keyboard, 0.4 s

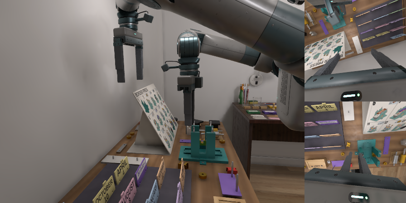R 129 196 679, 1 100 0, 42 -1 91, 25. L -78 35 714, 0 100 0, -39 0 -92, 128. Camera 363, -1 17 98, 100 3 0

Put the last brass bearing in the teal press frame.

R> a16 f53 s23 e3
